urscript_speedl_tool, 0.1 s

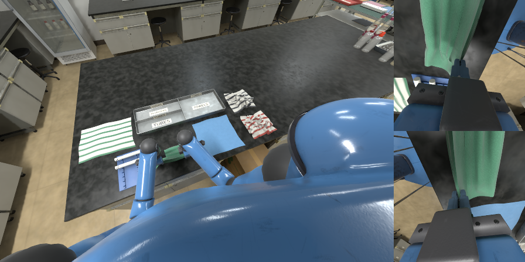R -57 769 293, 0 100 1, -36 -1 93, 8. L -216 770 246, 0 100 0, 35 0 -94, 2. Base. Head -21 59. Camera 1625, 0 86 51, 100 0 0

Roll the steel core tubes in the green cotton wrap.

speedl(in_tool([-0.002, 0.004, -0.028, 0.00, 0.00, 0.00]), a=5) # right
rq_move(238) # right
speedl(in_tool([-0.001, -0.009, -0.026, 0.00, 0.00, 0.00]), a=5) # left
rq_move(255) # left
set_base([0.000, 0.000, 0.00])
set_head([0.00, 0.00])
